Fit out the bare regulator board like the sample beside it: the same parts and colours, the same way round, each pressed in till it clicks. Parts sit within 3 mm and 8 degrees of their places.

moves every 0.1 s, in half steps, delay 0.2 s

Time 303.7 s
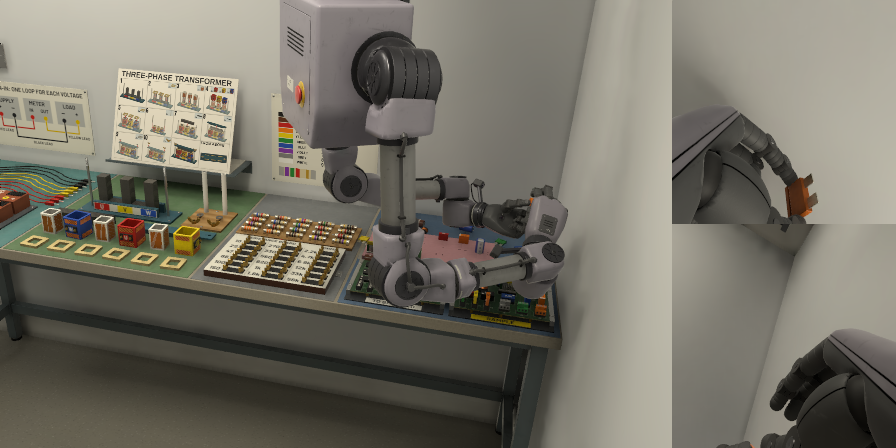C525 R617638587516513598526404508020t515529624i522564626m505565625r489540566l473537560e534642504 L622646600524436427410457508014t513474624i522436626m505456566r488458559l473461553e511641619

R507496516514504502500 L494472501465512500500
R507496515516504502500 L493470503465512500500
R508496514513504501500 L493474503468512501500
R504498509509502500500 L495484502478508501500
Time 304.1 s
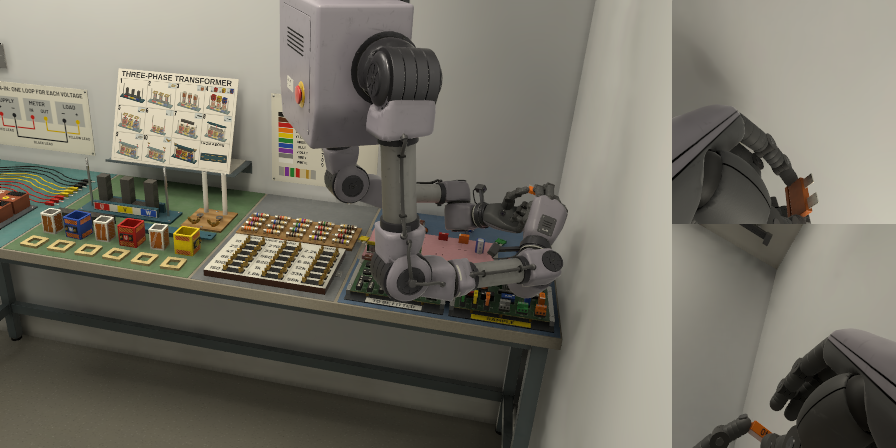C525 R619637591519502598527404496020t515529624i522564626m505565625r489540566l473537560e536642510 L621639601520419445412461526014t513474624i522436626m505456566r488458559l473461553e512641618

hold
hold
hold
R499500498498498496500
R501500497499498492500
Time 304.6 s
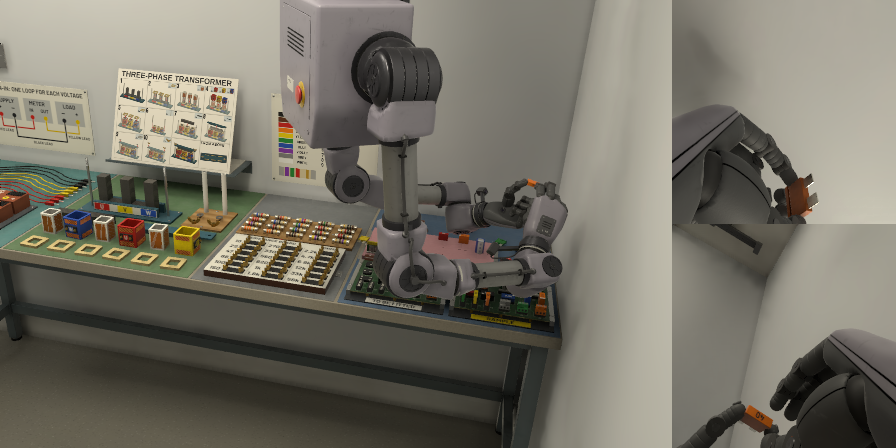C525 R620636592520496598527404490020t515529624i522564626m505565625r489540566l473537560e537642513 L620635601518413455413464535014t513474624i522436626m505456566r488458559l473461553e513641618

R501498497499498494500
hold
hold
hold
